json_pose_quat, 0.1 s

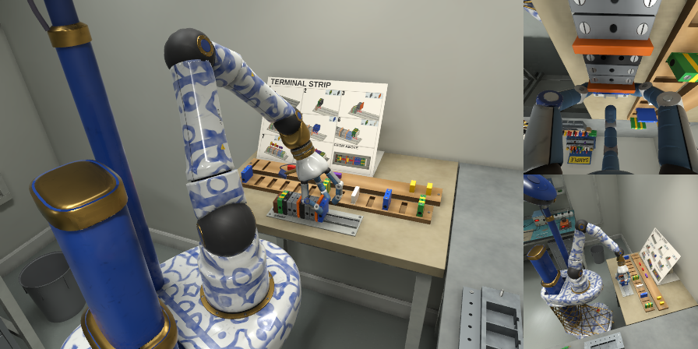R 420 38 62, 13 -41 -90, 98 -11 19, 43, tips 0 -35 147, 30 20 147, -16 9 142. Base. Camera -259 -495 675, 56 65 -51, 72 -68 -9
{"arm": {"position": [0.420, 0.038, 0.062], "rotation": [0.204, 0.739, 0.636, -0.086], "gripper": 0.043, "thumb": [0.000, -0.035, 0.147], "index": [0.030, 0.020, 0.147], "middle": [-0.016, 0.009, 0.142]}, "base": [0.000, 0.000, 0.000]}

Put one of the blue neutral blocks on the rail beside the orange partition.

{"arm": {"gripper": 0.042, "thumb": [0.000, -0.036, 0.147], "index": [0.031, 0.020, 0.147], "middle": [-0.015, 0.008, 0.142]}}
